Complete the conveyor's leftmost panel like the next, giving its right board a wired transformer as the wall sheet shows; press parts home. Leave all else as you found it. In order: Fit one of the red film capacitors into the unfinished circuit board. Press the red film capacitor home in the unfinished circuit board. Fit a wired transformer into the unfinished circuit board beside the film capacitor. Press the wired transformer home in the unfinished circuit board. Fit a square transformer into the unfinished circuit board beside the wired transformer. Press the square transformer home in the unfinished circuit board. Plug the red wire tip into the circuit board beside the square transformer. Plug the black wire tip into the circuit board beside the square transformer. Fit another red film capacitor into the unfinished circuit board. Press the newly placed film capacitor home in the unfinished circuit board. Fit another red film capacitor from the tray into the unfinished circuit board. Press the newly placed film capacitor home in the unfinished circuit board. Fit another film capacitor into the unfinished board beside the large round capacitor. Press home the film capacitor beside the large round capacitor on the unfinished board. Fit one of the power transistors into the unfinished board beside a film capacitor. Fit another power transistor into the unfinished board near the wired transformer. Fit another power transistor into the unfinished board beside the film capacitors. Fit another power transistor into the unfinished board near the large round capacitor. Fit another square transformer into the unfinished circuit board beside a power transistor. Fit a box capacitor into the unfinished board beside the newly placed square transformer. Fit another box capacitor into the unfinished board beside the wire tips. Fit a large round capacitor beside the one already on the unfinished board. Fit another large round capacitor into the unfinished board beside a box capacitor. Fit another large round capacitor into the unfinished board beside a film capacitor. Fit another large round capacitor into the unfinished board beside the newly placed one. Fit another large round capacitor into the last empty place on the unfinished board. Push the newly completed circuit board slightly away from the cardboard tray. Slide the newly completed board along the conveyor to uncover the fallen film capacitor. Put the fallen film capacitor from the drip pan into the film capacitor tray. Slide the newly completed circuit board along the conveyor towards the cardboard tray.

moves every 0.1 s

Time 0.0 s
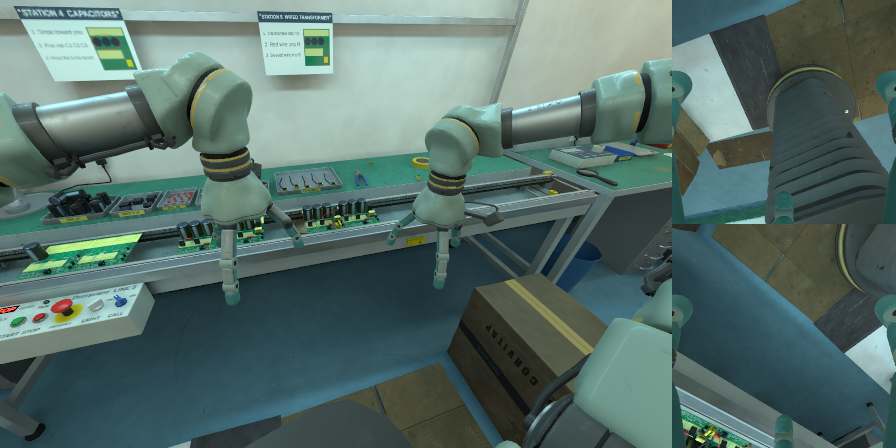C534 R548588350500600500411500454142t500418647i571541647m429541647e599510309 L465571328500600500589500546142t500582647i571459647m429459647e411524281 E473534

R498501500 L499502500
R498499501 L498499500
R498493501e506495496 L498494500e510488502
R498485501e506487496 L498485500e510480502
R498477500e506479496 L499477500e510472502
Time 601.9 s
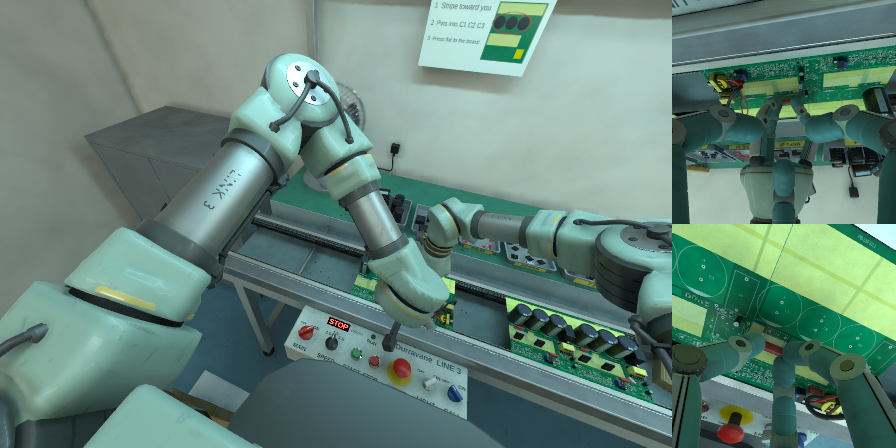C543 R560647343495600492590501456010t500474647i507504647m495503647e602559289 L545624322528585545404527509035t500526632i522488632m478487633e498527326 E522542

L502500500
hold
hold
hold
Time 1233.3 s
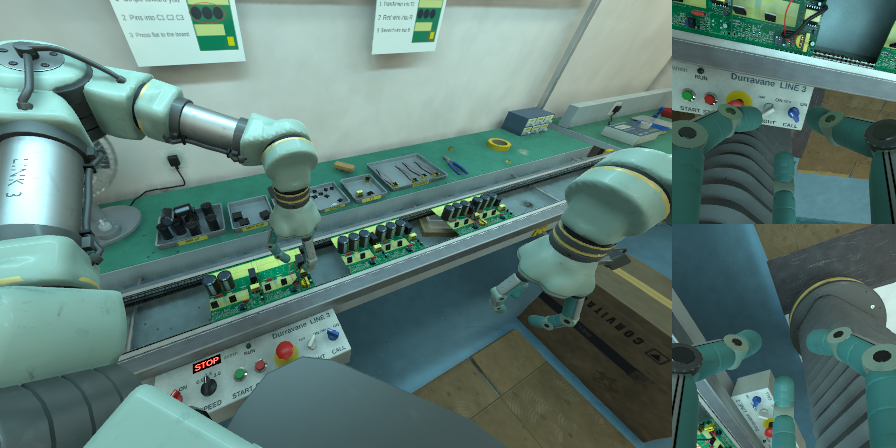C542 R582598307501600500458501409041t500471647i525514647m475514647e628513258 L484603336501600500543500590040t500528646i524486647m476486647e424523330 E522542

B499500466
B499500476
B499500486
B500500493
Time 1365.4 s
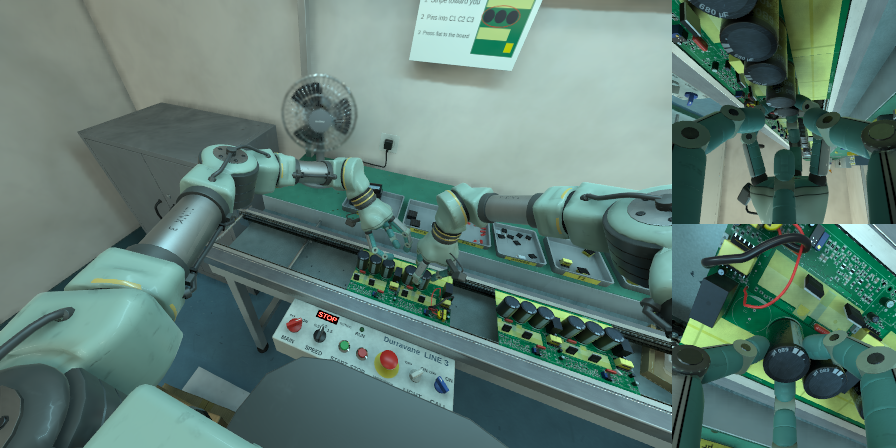C543 R565640350497600500405497532027t500479645i520513645m483511645e600548291 L545625360559573465514534593035t500526647i522487646m478487647e464560338 E522542

R502516497
R501517497
hold
hold
R502511497
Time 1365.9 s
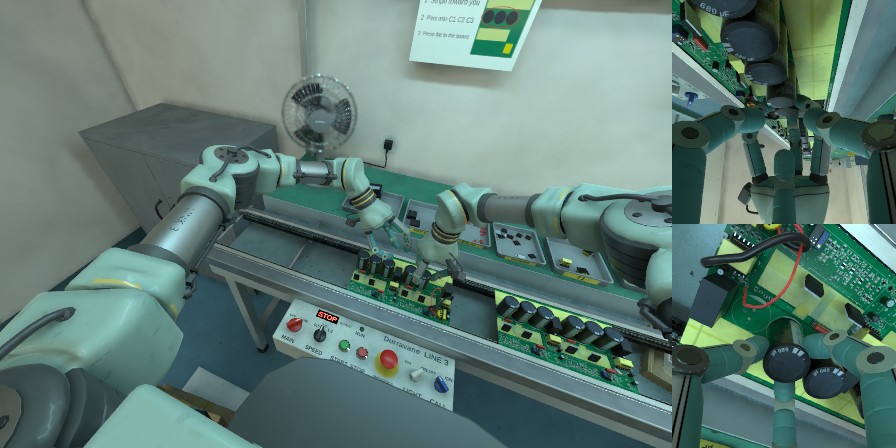C543 R565640351497600500405497532027t500479644i520513645m483510645e599549291 L545626361559573465514534593035t500526647i522487646m478487647e464560339 E522542

R502506496t500529483i463478473m535480472
R502505497t500511496i485491494m514492493
R502505497t500499500i500500501m500500501
R502502497
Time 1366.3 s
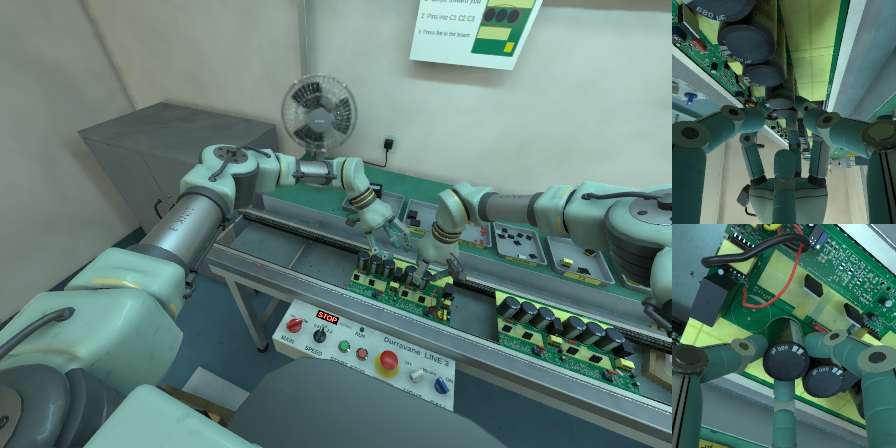C543 R565639350497600499405497532030t500477645i522513646m482511646e600548290 L545626360559573465514534593035t500526647i522487646m478487647e464560338 E522542

R502499497i499500500
R502494497m501500499
R502488497i498499499
R502482497m502499498
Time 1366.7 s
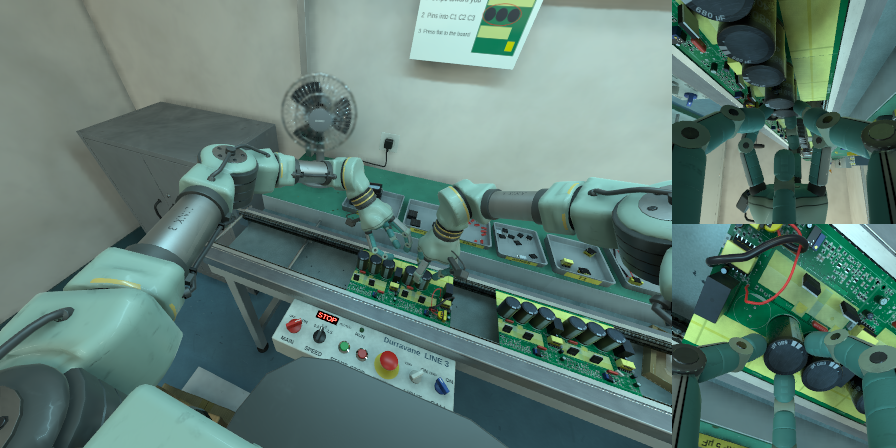C543 R564637349497600499405497532032t500476645i522514647m481511646e600546289 L545626360559573464514534593035t500526647i522487646m478487647e463559337 E522542

R502480497t500502499i498499498
R502486497i498499499m501500499
Rt500499501i501500500m496502501
Rt500497501i502500501
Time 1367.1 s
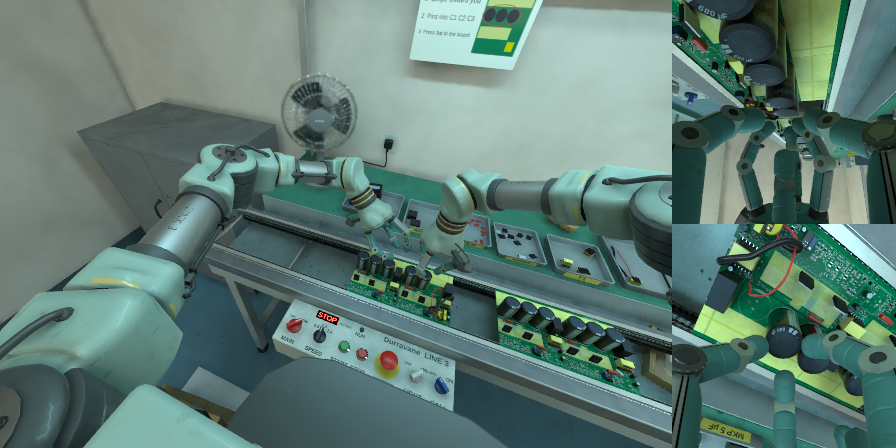C543 R564632349497600499405497532030t500477645i521513645m481511645e601542289 L545625360559573465514534593035t500526647i522487646m478487647e463559338 E522542

Rt500497502m495502502
Rt500497501
R502499497t500496501i503502501m496502501 L499500496501501501500t500502500i502499500m498499500
R503484494500497499500 L488495491505504503500
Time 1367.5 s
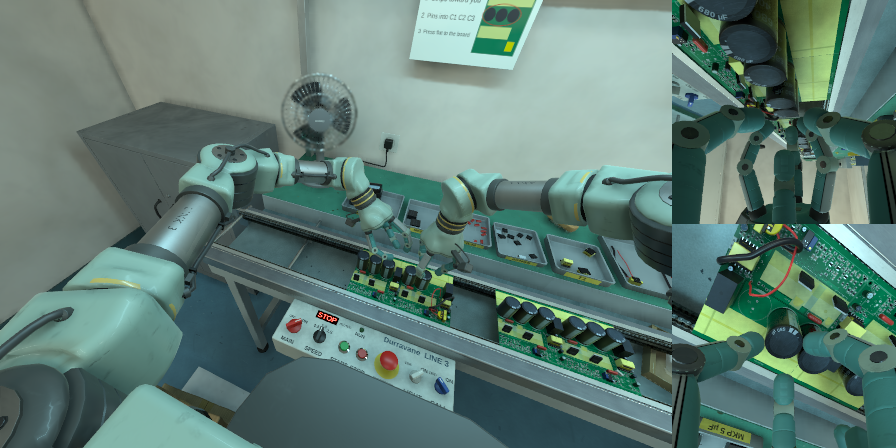C543 R564631349497600499405497532037t500473646i523513646m477513647e601542288 L544625359558573465515533593037t500527647i523487646m477487647e463559337 E522542

R505468490500493499500 L476490485511508505500
R509465480501485500500t500498500 L468485480514511506500
R513473471501476500500t500499500 L466485477515512507500
R517481466501471500500 L467485478514513508500
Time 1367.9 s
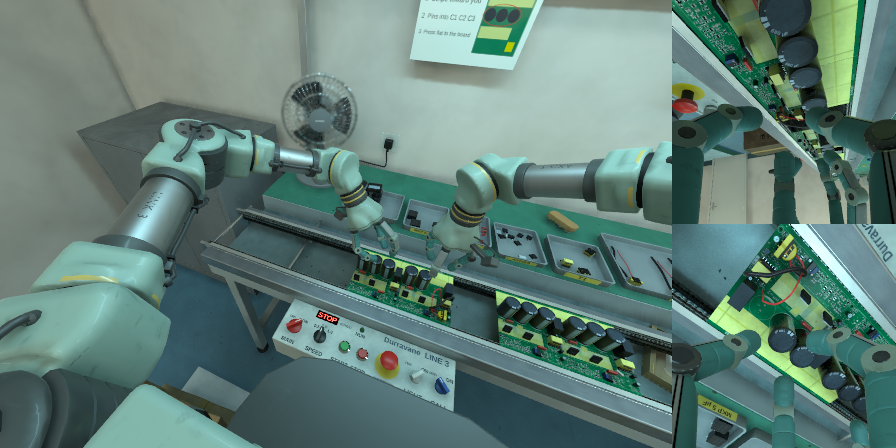C543 R567619342497600500401497510041t500471646i524514647m475514647e607532283 L532621353548583471525518595039t500528647i524486646m476486647e453549337 E522542

R518484465501469499500 L468486479514513508500
R518485465500469499500 L467486480513513509500
R517485465500468499500 L466487480513514509500
R516484465500469499500 L466486479512514509500e460475485
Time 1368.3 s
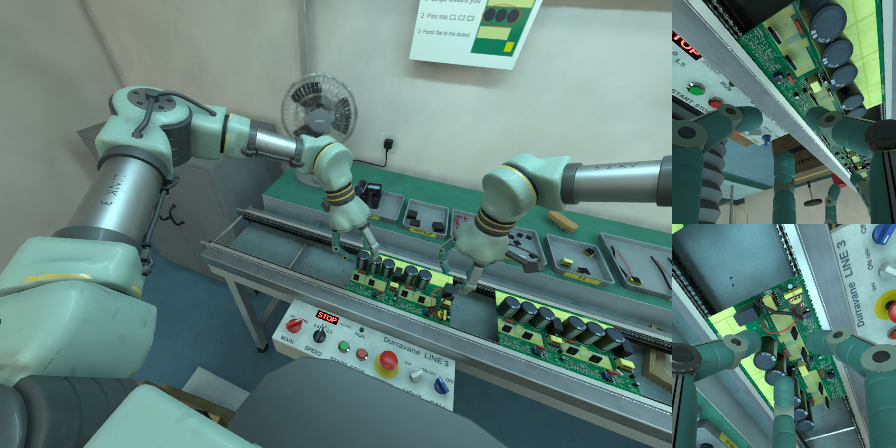C543 R573613329498600500405498470041t500471646i524514647m475514647e616525275 L519615346535592479540505591039t500528647i524486646m476486647e445537334 E522542

R516484464501469499500 L467486479512514509500e461477484
R517484465501469499500 L468486479511514510500e460483484
R517483465500469500500 L468486479511515510500e457492484
R517484466500469499500 L468486480510515511500e455493483
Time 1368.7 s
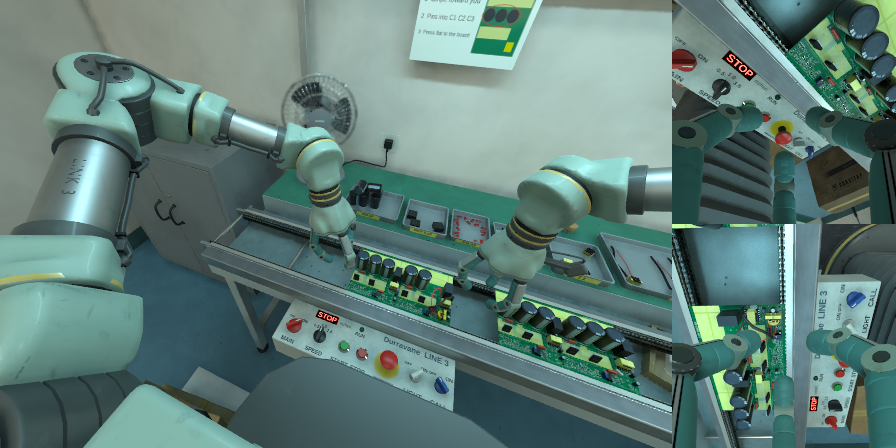C543 R578607317499600500424499435041t500471646i524514647m475514647e624519264 L505610340521597488556498583039t500528647i524486646m476486647e438527330 E522542

R517484465500469499500 L467486480509515511500e456496483
R517484465500468499500 L467486480509515511500e456498482
R517484466500469499500 L469487481508514511500e457499482
R515487471500474499500 L474490484507512510500e459502483
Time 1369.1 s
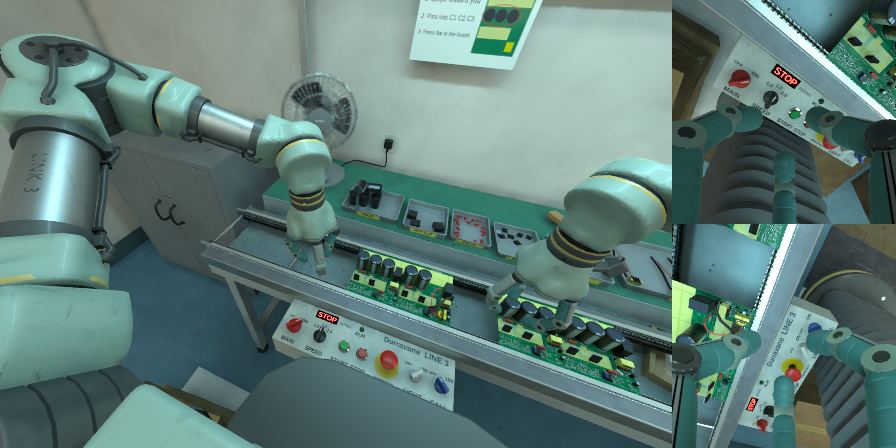C543 R583601305500600501455501411041t500471646i524514647m475514647e631514252 L492605333506600497571498571039t500528647i524486646m476486647e432522326 E522542

R512490479500481499500 L481492487505509508500e461506485
R508495488499489500500 L491496493e464510488
L498499497501502502500e467512490
L501500500
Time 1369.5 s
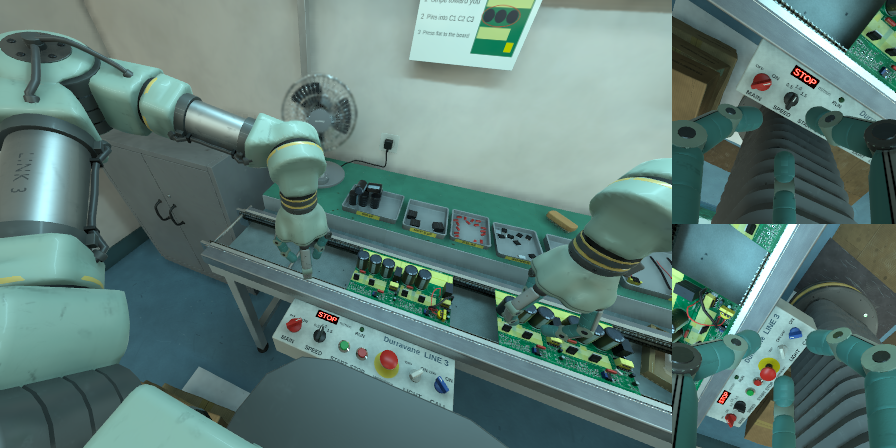C543 R585599301500600500468500405041t500471646i524514647m475514647e634512247 L488603331501600500575499566039t500528647i524486646m476486647e430521325 E522542

hold
hold
hold
hold
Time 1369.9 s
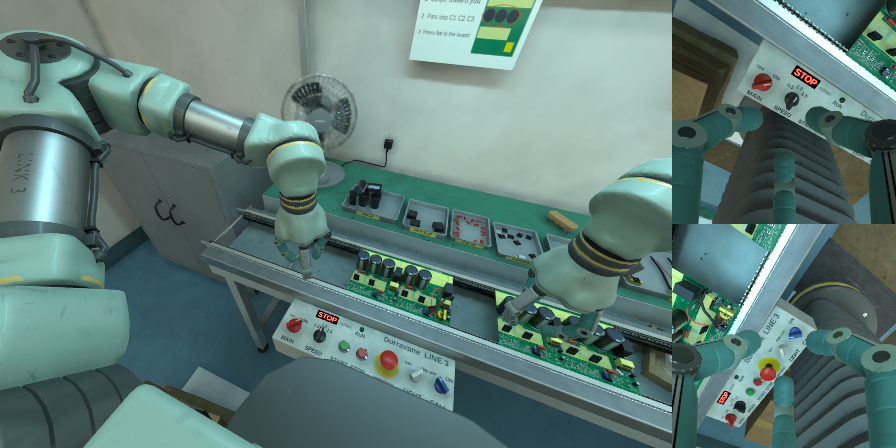C543 R585599300500600500468500405041t500471646i524514647m475514647e634512246 L488603331500600500575499566039t500528647i524486646m476486647e429521325 E522542

R504500500 L503500500
R504500501
hold
R504500500
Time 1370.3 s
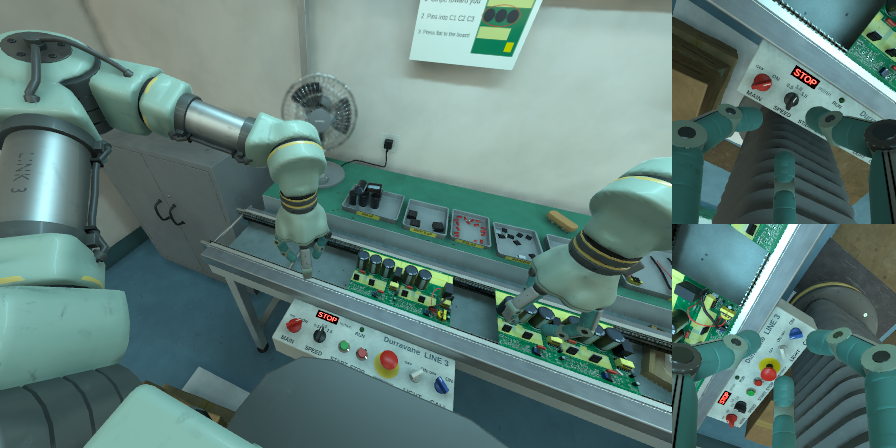C543 R585598301500600500467500405041t500471646i524514647m475514647e634512246 L488603331500600500575499566039t500528647i524486646m476486647e430521325 E522542

hold
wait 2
B500500498
B499501490
B499501479
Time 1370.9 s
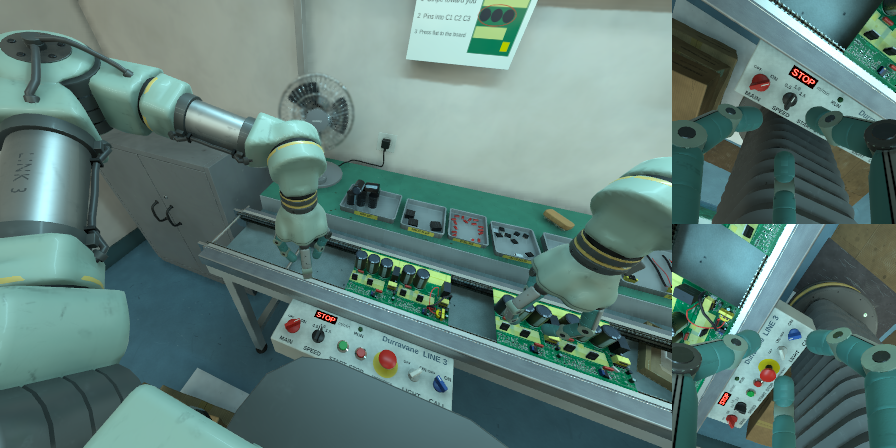C543 R586598301500600500467500405041t500471646i524514647m475514647e634512247 L488603331501600500575499566039t500528647i524486646m476486647e429521324 E522542

B498502467
B498503457
B497504447
B497504439
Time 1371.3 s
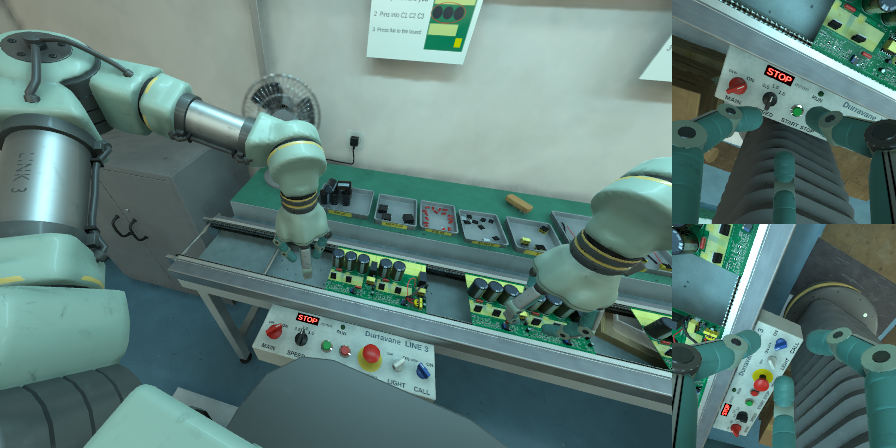C543 R586598301500600500467500405041t500471646i524514647m475514647e634512249 L488603331500600500575499566039t500528647i524486646m476486647e428521323 E522542

B496504432
B496505426
B496506422
B496506419
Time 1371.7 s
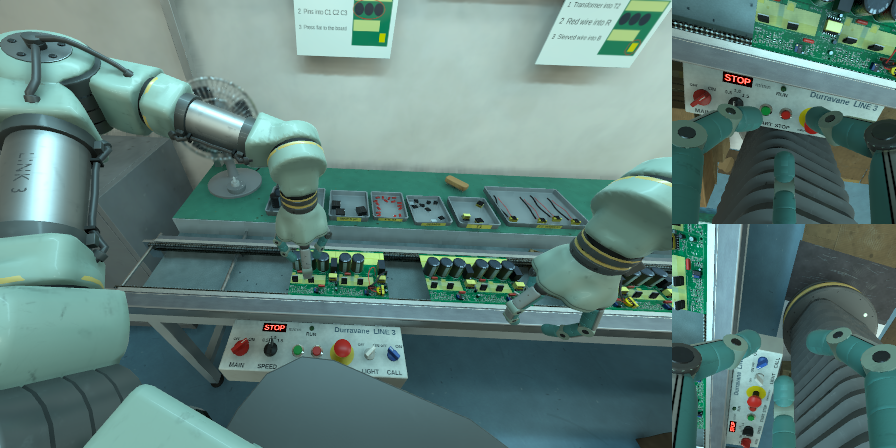C543 R586598301499600500467500405041t500471646i524514647m475514647e633512250 L488603331500600500575499566039t500528647i524486646m476486647e427521323 E522542

B496505418
B496505419
B496505422
B496505426
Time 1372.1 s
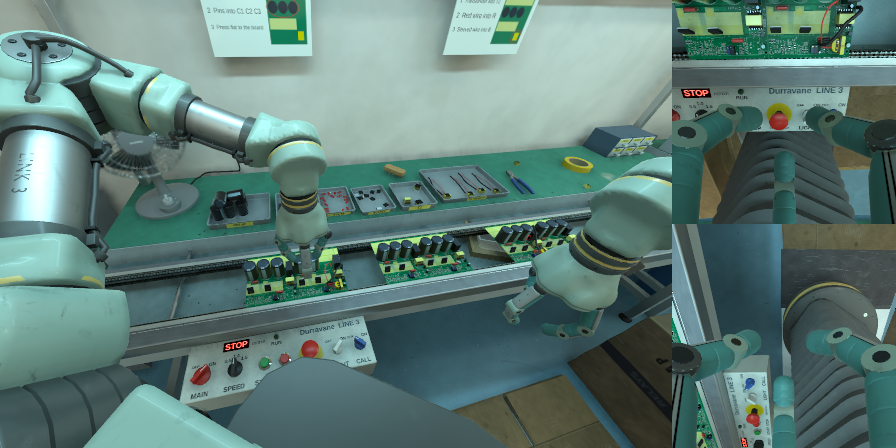C543 R585598302499600500467500405041t500471646i524514647m475514647e632512252 L487603332500600501575499566039t500528647i524486646m476486647e426521325 E522542

B496504431
L497503507499500500500 B496504438
R496502513499500499500 B497504446
B498504456
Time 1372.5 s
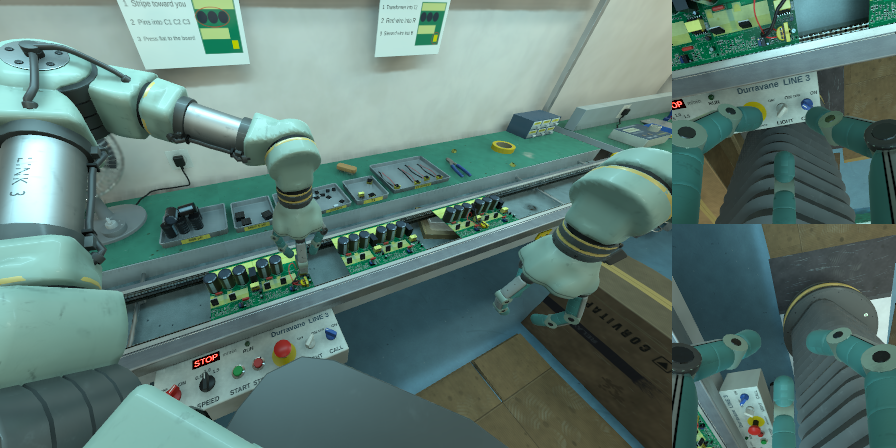C542 R582598308500600501467501405041t500471646i524514647m475514647e627512262 L484603338500600500575500566039t500528647i524486646m476486647e422523332 E522542

B499503466
B499502478
B499500489
B500500493
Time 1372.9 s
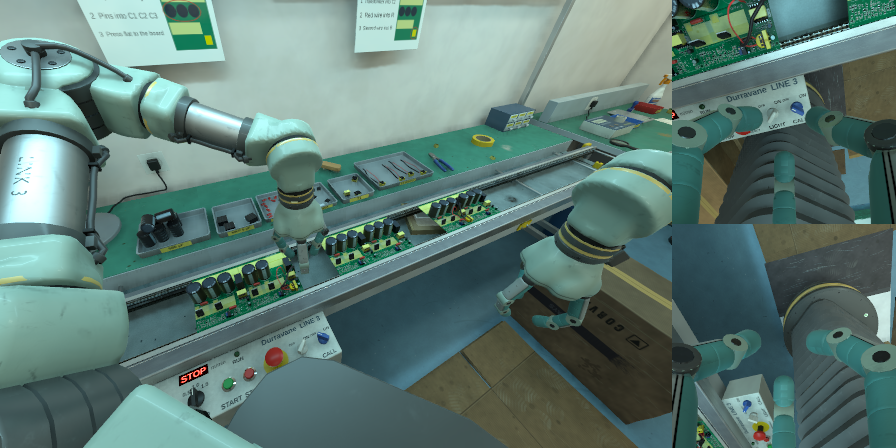C542 R583598306500600500467500406041t500471646i524514647m475514647e629512256 L486603336500600500575500566039t500528647i524486646m476486647e425523330 E522542

B501503486
B501506473
B502510459
B503512448
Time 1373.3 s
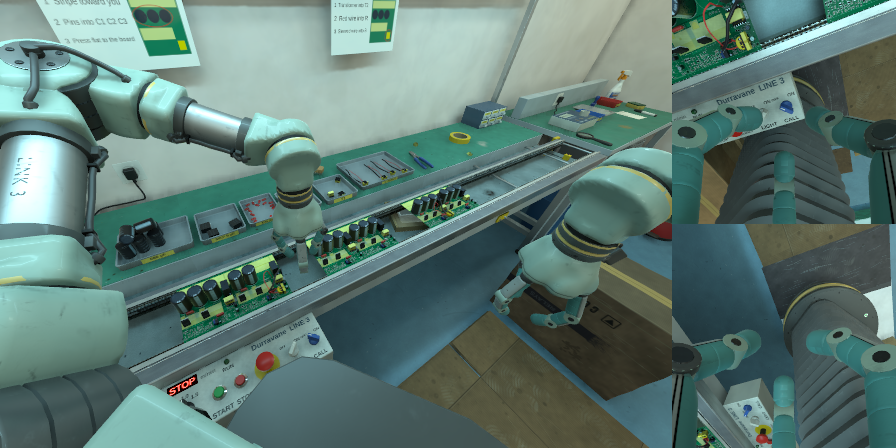C542 R583598308500600501467501405041t500471646i524514647m475514647e627512261 L485603338500600500575500566039t500528647i524486646m476486647e422523330 E522542

B504515438
B504516431
B505518425
B505518422
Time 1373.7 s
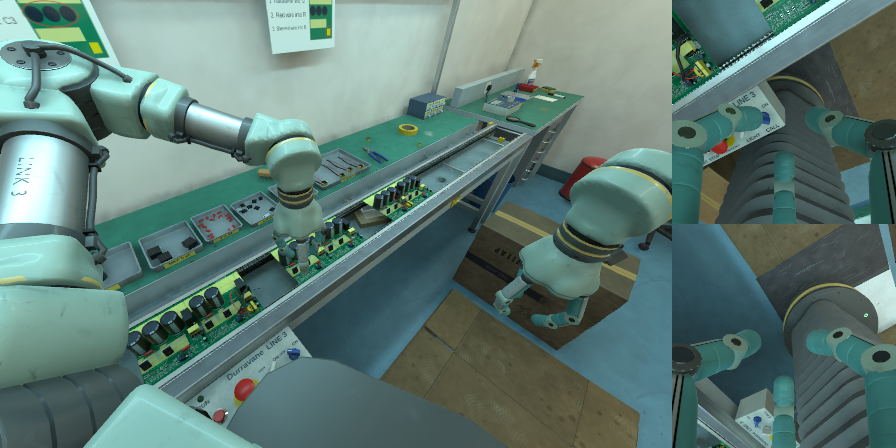C542 R583599307500600500467500405041t500471646i524514647m475514647e628512260 L485603337500600500575500566039t500528647i524486646m476486647e423523328 E522542

B505517420
B507515420
B507515425
B506515433
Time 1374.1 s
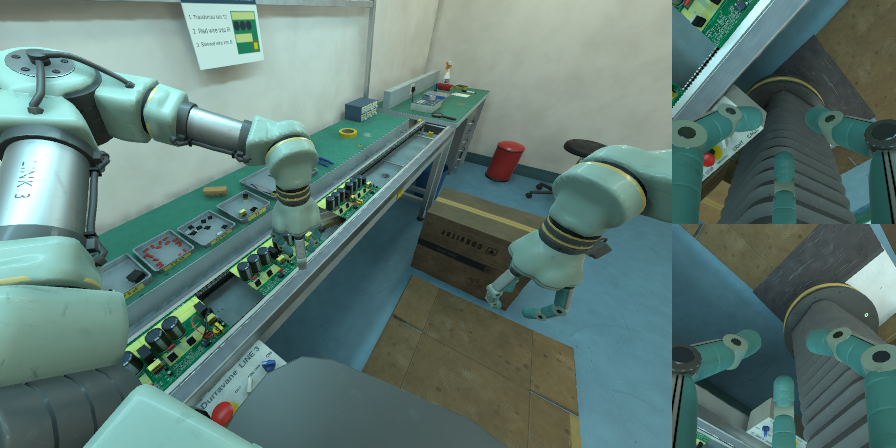C540 R581599314499600502467502406041t500471646i525514647m475514647e622514273 L482602344500600502575499566039t500528647i524486646m476486647e420526342 E522542

B504514443
B503512454
R501498499 B500508466
L504496495 B499504479
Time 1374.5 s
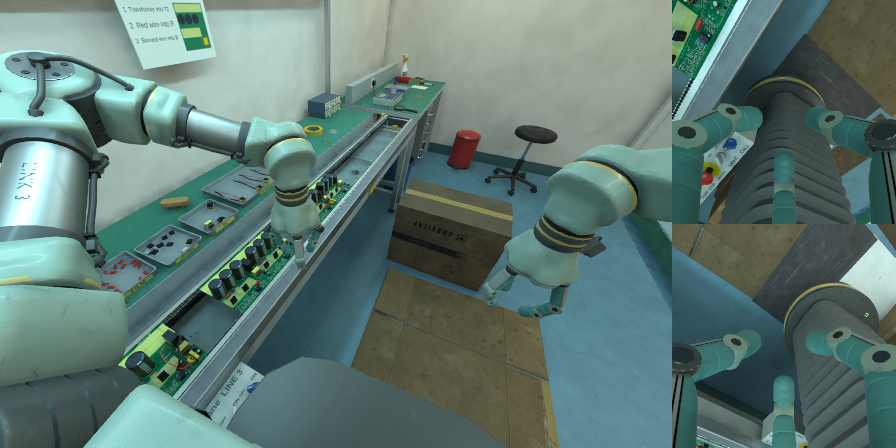C541 R580599313500600500467500405041t500471646i525514647m475514647e622514270 L482605343500600500575500566039t500528647i524486646m476486647e420526337 E522542

hold
hold
hold
hold
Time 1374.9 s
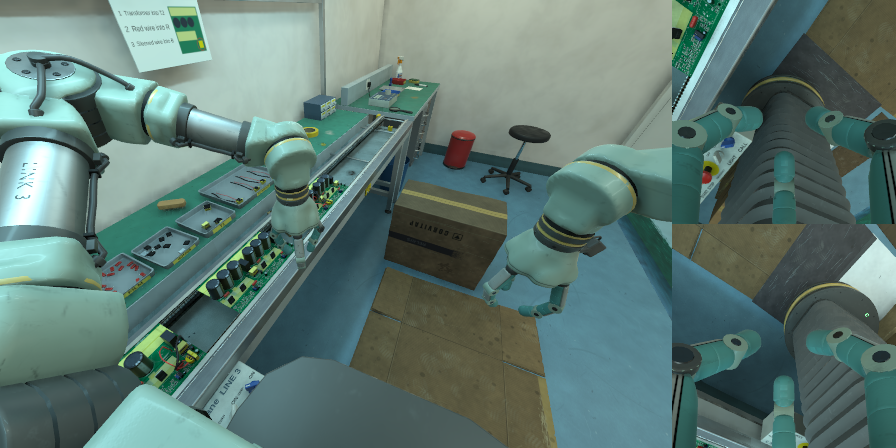C541 R580600314500600501467501405041t500471646i525514647m475514647e621515271 L482604344500600500575500566039t500528647i524486646m476486647e420527339 E522542

hold
hold
hold
hold
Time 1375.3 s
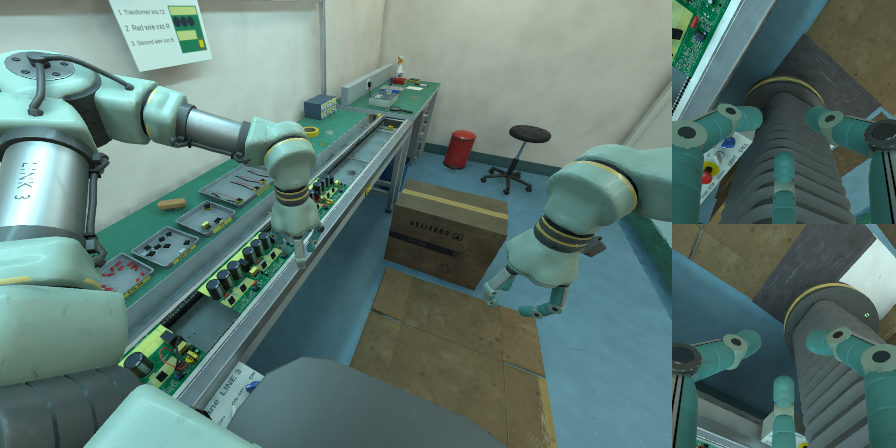C541 R580599314500600501467501405041t500471646i525514647m475514647e621514271 L482604344500600500575500566039t500528647i524486646m476486647e420527339 E522542

hold
hold
R501501502 L480503496500498500500t500505500i504498500m496497500
R501501502 L460504489499497500500e440511469
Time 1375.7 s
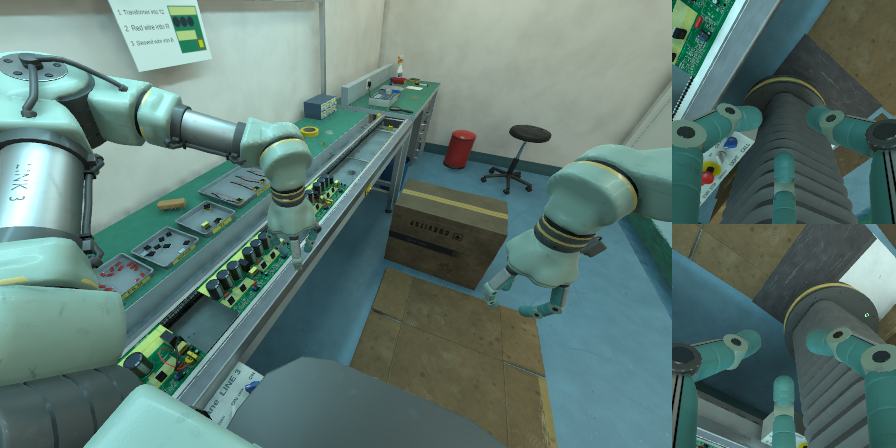C541 R580600314500600501467500405041t500471646i525514647m475514647e621514270 L478604343500600501574500567043t500530647i525486646m474485647e418527338 E522542

L445504484499495500500i504498500e424524459
L443504483498495501500e425530454
L443504484498495501500e428534447
L445504485498495501500e431539441
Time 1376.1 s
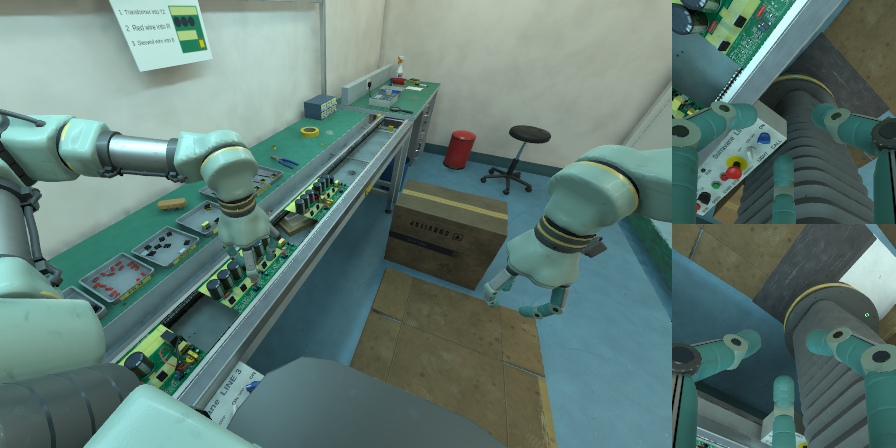C541 R580599314500600501467501405041t500471646i525514647m475514647e622514271 L457606336500600499570501571049t500533647i528484646m472484647e397537326 E522542

L447504484499495501500e437543436
L447504484499495502500e442547432
L447504484498495502500
L447504484498495501500
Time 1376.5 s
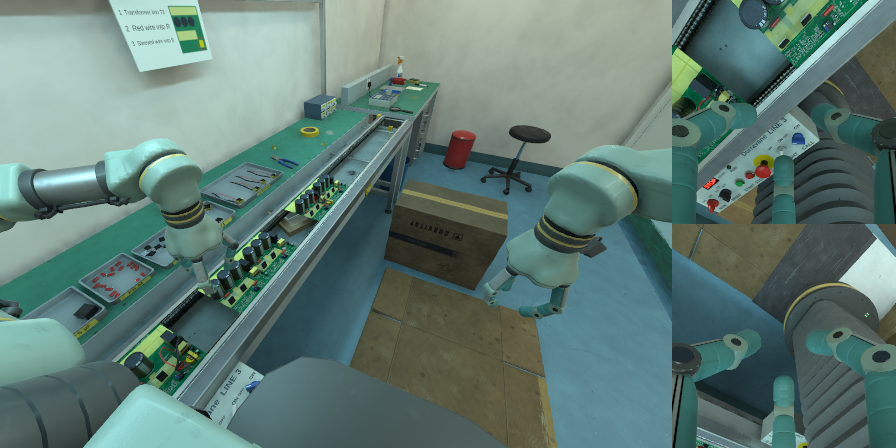C541 R580600314500600501467501405041t500471646i525514647m475514647e622515271 L435607330499600498565502576049t500533647i528484646m472484647e379550308 E522542

L448505484498496501500
R502501503 L448505484498496501500
L446505484498495501500e477538418
L445504484498495501500e481519416
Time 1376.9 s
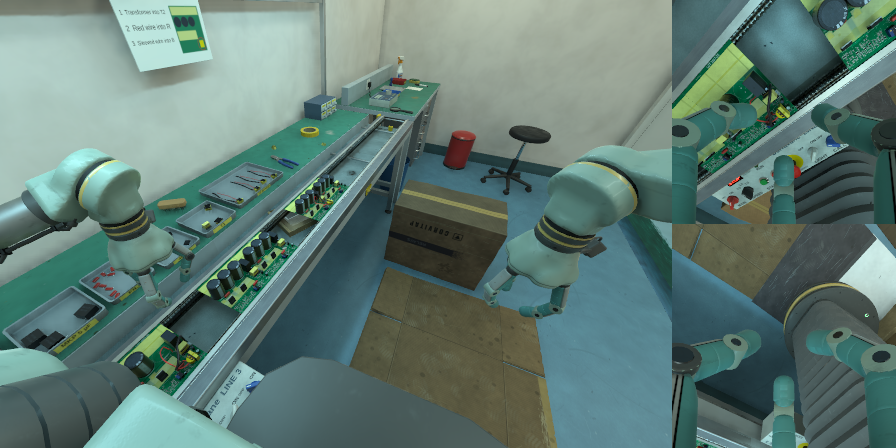C541 R581600314500600501467501405041t500471646i525514647m475514647e622515271 L415608323500600496560503580049t500533647i528484646m472484647e370565288 E522542

L444503483499495502500e484503413
L444503484499495502500
L444504484499495502500
L444504485499495502500
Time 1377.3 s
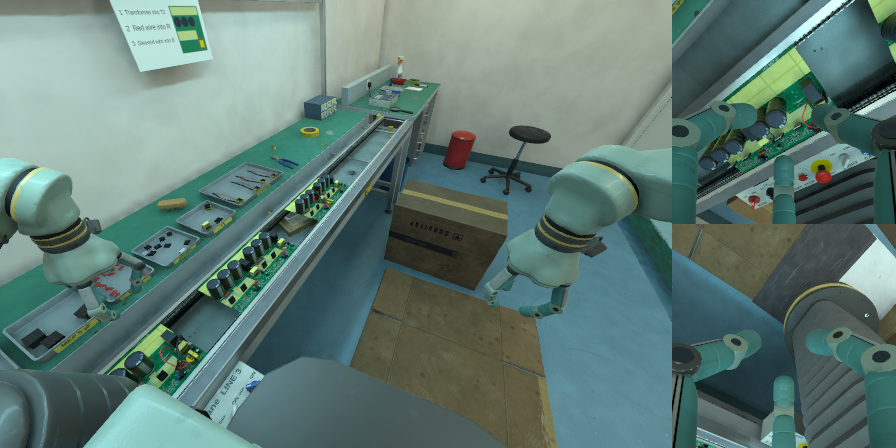C541 R581599314500600501467501405041t500471646i525514647m475514647e622515271 L393609316498600495555505584049t500533647i528484646m472484647e366565268 E522542

L444504484499495502500e501496428
L444505484499495501500e504496434
L444505483498495501500e505496438
L444505483499495501500
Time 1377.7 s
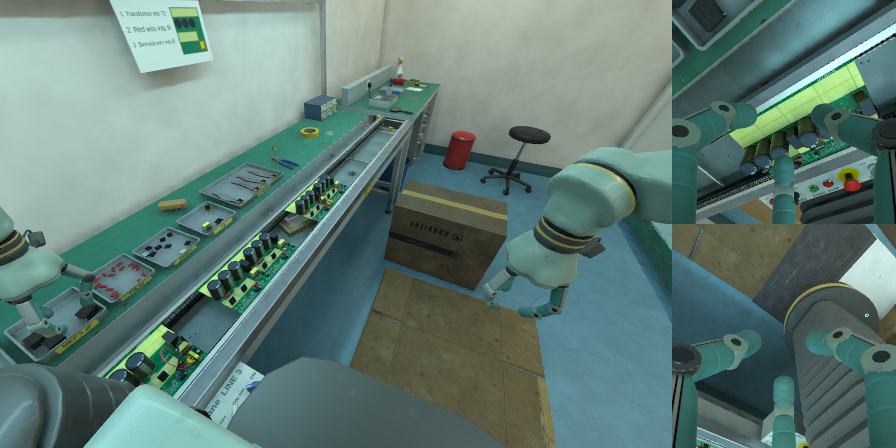C541 R581600314500600501467501405041t500471646i525514647m475514647e622515271 L372611309498600493549507587049t500533647i528484646m472484647e366563254 E522542

L444505484499495501500
L444504484499495501500
L444504484499495502500e506493463
L444505483499495502500e506498467
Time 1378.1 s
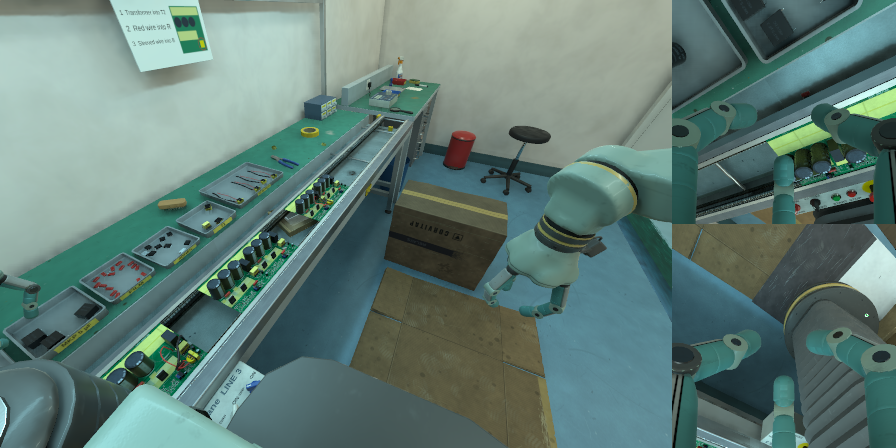C541 R581599314500600501467501405041t500471646i525514647m475514647e622515271 L351611303497600492543509590049t500533647i528484646m472484647e367559247 E522542

L444505483499495502500
L444506483499496501500
L445510484
L446514484500499501500
